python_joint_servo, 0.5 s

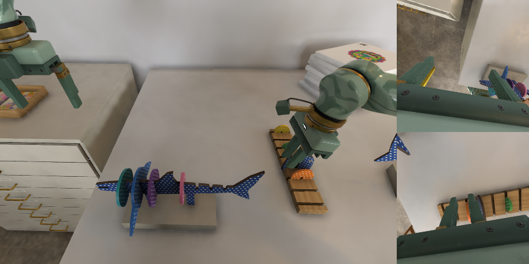R joints 101 57 -96 111 -111 92 -63, 459 -231 107, 0 19 -98, 100 -2 0, 22. L joints 121 54 -99 91 147 -124 81, 504 327 249, 0 0 -100, 0 -100 0, 110. Torso joints 315. Base. Head 0 43. Camera 158 0 486, 73 0 -69, 0 -100 0
right.servo_j([1.763, 0.987, -1.677, 1.935, -1.935, 1.609, -1.100])
right.gripper.move(0.022)
left.servo_j([2.115, 0.940, -1.723, 1.592, 2.569, -2.166, 1.411])
left.gripper.move(0.110)
torso.move(0.315)
base.move(0.000, 0.000, 0.000)
head.move(-0.001, 0.758)

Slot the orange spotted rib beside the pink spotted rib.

right.servo_j([1.762, 1.132, -1.701, 1.895, -1.929, 1.621, -1.291])
